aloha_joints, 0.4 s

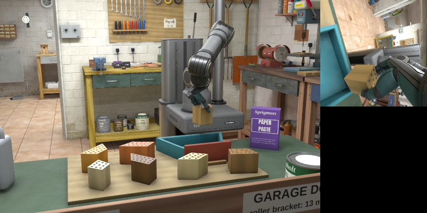R joints -17 40 -52 90 19 111 118, 359 -90 1010, -9 49 -87, -98 -19 0, 43, tips 12 8 105, 17 63 105, 3 64 105. Torso joints 569. Base. Camera 1501 -549 1286, -95 25 -21, 25 97 -1
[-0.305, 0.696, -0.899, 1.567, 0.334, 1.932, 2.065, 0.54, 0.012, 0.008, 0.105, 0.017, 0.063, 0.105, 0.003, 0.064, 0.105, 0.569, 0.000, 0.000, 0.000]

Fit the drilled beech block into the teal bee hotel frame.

[-0.333, 0.714, -0.892, 1.662, 0.489, 1.869, 2.210, 0.35, 0.014, 0.029, 0.102, 0.017, 0.050, 0.102, 0.004, 0.056, 0.103, 0.569, 0.000, 0.000, 0.000]
